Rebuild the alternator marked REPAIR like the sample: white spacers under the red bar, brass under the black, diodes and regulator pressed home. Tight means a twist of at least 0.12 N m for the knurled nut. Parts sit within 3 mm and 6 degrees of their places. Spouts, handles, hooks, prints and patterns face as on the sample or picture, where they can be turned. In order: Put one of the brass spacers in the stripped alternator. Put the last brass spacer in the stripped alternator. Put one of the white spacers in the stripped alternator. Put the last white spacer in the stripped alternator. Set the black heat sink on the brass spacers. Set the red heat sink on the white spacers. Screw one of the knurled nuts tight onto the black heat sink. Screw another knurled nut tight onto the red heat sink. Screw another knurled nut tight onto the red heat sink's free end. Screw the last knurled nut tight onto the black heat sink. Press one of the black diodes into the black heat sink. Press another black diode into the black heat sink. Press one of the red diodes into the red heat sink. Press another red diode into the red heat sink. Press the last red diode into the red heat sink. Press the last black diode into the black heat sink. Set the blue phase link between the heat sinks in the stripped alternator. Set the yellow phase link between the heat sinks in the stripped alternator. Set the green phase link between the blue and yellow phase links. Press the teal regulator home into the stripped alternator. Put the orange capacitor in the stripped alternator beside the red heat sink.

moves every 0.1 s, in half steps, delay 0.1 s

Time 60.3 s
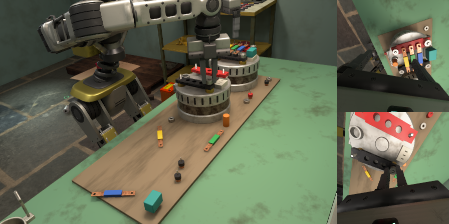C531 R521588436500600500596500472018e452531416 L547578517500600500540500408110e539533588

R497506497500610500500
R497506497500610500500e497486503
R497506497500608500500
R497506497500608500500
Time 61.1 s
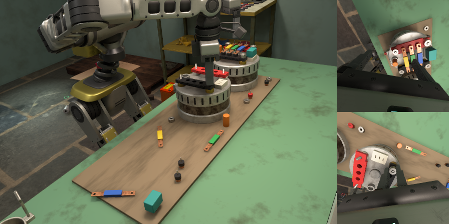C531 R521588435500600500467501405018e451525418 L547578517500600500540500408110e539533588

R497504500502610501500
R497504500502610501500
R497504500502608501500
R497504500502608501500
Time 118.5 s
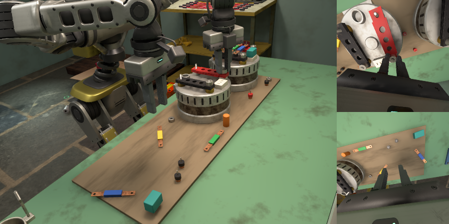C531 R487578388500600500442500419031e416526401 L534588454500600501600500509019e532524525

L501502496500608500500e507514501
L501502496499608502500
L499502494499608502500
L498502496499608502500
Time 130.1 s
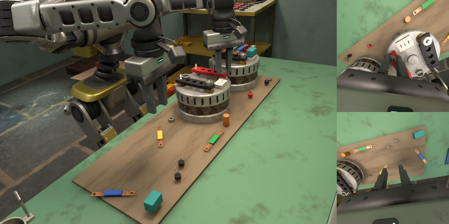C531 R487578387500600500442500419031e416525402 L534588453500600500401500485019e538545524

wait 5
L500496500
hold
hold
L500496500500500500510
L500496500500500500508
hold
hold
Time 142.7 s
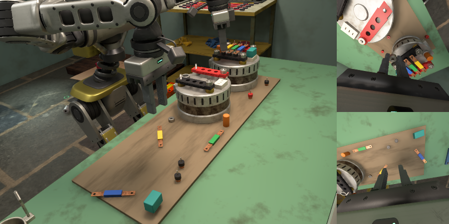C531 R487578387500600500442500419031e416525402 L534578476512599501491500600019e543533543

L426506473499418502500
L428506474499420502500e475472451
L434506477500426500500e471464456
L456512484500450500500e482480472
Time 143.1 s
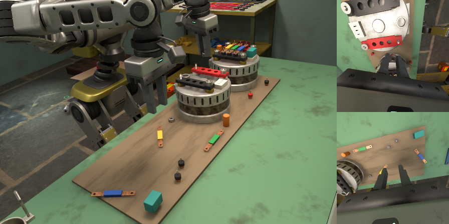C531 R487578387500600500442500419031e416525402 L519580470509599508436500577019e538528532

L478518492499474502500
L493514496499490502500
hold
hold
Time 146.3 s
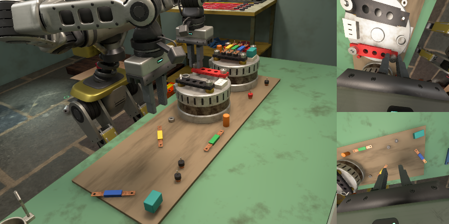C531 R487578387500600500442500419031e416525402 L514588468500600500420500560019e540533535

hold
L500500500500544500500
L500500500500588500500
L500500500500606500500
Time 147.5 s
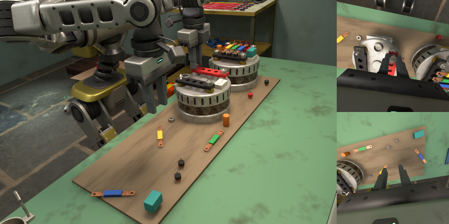C531 R487578387500600500442500419031e416525402 L514588468500600500578500562019e542540535

L500500500500608500500
L500500500500608500500
L500500500500608500500
L500500500500608500500
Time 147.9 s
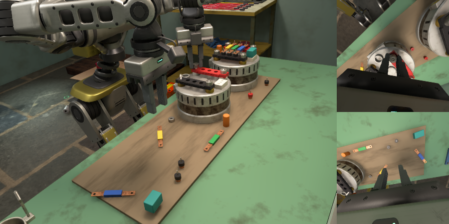C531 R487578387500600500442500419031e416525402 L514588468500600500599500487019e542542534

L500500500500606500500
L500500500500606500500
L500500500500608500500
L500500500500608500500
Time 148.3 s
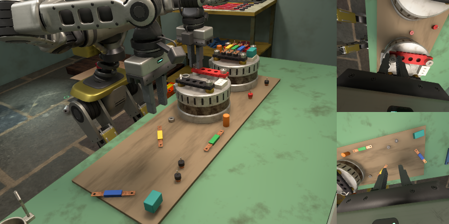C531 R487578387500600500442500419031e416525402 L514588468500600500560500420019e542544534

L500500500500608500500
L500500500500606500500
L500500500500606500500
L500500500500608500500
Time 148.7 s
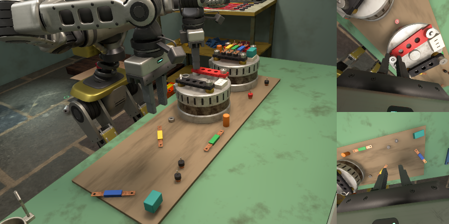C531 R487578387500600500442500419031e416525402 L514588468500600500484500401019e542546534

L500500500500608500500
L500500500500608500500
L500500500500606500500
L500498500500606500500e500500500
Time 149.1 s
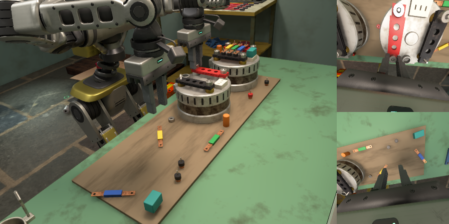C531 R487578387500600500442500419031e416525402 L514588468500600500413500451019e542547533

L500498500500602500500
L500498500500578500500
L500498500500552500500
L500498500500540500500
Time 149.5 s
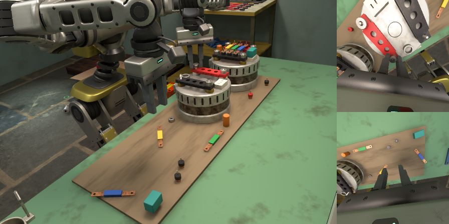C531 R487578387500600500442500419031e416525402 L514588468500600500400500508019e542548533

L500498500500538500500
L500498500500536500500e500518497
Re500500500 L500498500500528500500e494562485
L502498501e493558484
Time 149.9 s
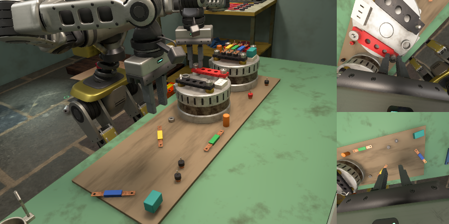C531 R487578387500600500442500419031e416525402 L514588468500600500405500531019e542554532

hold
hold
hold
L502498501500500500510
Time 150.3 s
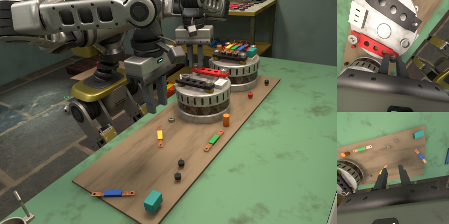C531 R487578387500600500442500419031e416525402 L514588468500600500406500534019e541557531

L502498501500500500507
hold
hold
L500502500500486500500e500492500
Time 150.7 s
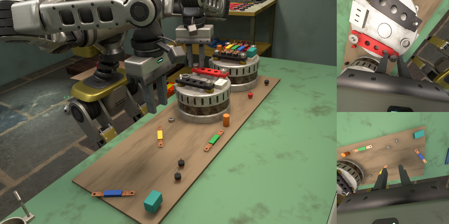C531 R487578387500600500442500419031e416525402 L514588468500600500406500533026e541557531

L498502499500448500500e507458511
L497500500500412500500e506432515
L502500501500396500500
L502500501500394500500e501478506
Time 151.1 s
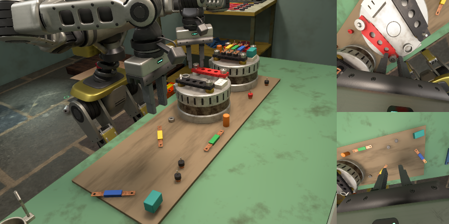C531 R487578387500600500442500419031e416525402 L514588468500600500404500470026e542547533

L500500500500394500500
L500498500500394500500
L500500500499394502500
L500500500499394502500
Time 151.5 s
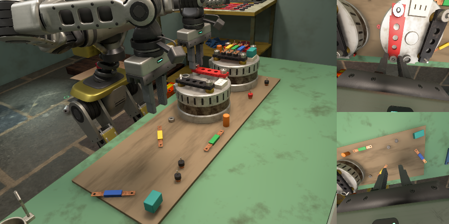C531 R487578387500600500442500419031e416525402 L514588468499600500454500411026e542545534

L500500500500394500500
L500500500500394500500
L500500500500394500500
L500500500500394500500
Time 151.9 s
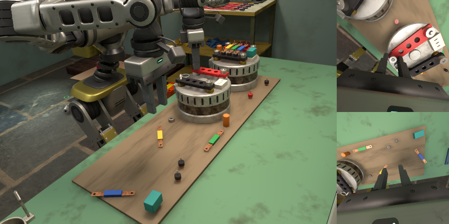C531 R487578387500600500442500419031e416525402 L514588468500600500521500402026e542544534

L500500500500394500500
L500500500500394500500
L500500500500394500500e499486502
L500500500500394500500
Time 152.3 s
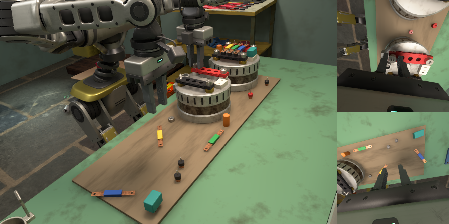C531 R487578387500600500442500419031e416525402 L514588468500600500589500455026e542542534

L500500500500392500500
L500500500500392500500
L500498500500394500500
L500500500500394500500
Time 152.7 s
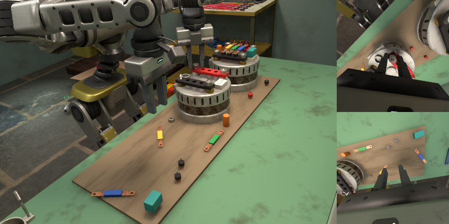C531 R487578387500600500442500419031e416525402 L514588468500600500594500533026e542540535

L500500500500394500500
L500500500500394500500
L500500500500394500500
L500500500500394500500e497482503
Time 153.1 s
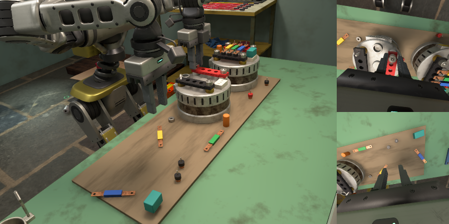C531 R487578387500600500442500419031e416525402 L514588468500600500552500586026e542539535

L500500500500394500500
L500500500500394500500
L500500500500394500500
L500500500500394500500
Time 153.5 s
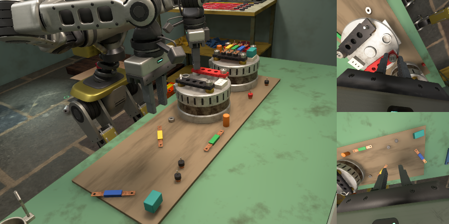C531 R487578387500600500442500419031e416525402 L514588468500600500475500597026e541535535

L500500500500394500500
L500500500500408500500
L500500500500448500500
L500500500500482500500
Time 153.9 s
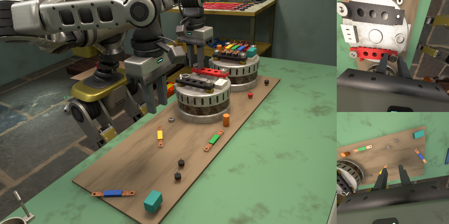C531 R487578387500600500442500419031e416525402 L514588468500600500423500564026e541533536

hold
L498500499500502500488
hold
L500500500
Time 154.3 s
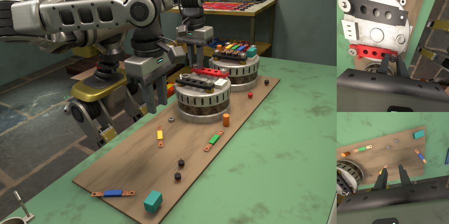C531 R487578387500600500442500419031e416525402 L514588468500600500423500564018e541533535

hold
hold
L500500500500500500494
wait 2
L500500500500544500500
L500500500500588500500
L500500500500604500500
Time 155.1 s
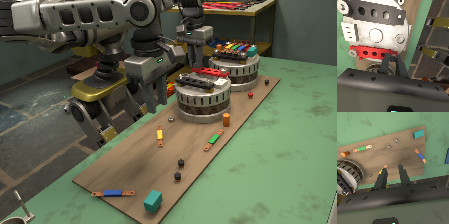C531 R487578387500600500442500419031e416525402 L514588468500600500447500585018e541535535

L500500500500604500500
L500500500500606500500
L500500500500606500500
L499500502501606498500
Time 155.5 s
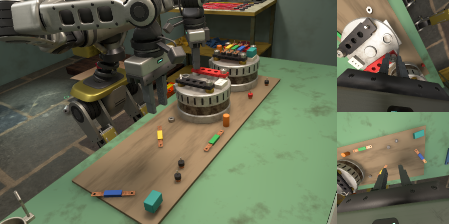C531 R487578387500600500442500419031e416525402 L514588468500600500513500599018e542538535

L499500502501606498500
L499500502500606500500
L500500503500606500500e502506501
L500498503501608498500
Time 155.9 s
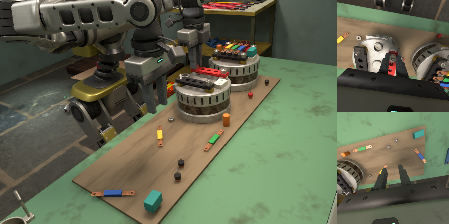C531 R487578387500600500442500419031e416525402 L514588468500600500579500561018e542540535

L500498503501608498500
L500498503500606500500
L500498503501606498500
L500498503501606498500
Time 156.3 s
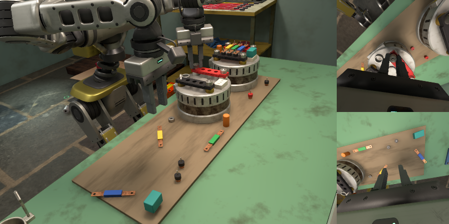C531 R487578387500600500442500419031e416525402 L514588468500600500599500486018e542542534

L500498503500606500500
L502498501500606500500
L503498503500606500500
L503498503500606500500
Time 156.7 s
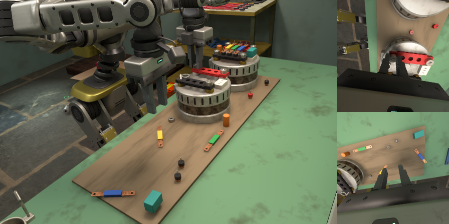C531 R487578387500600500442500419031e416525402 L514588468499600500559500419018e542544534

L502498501500606500500
L502498501498606499500e500500500
L502498501498606499500
L502498501500606500500
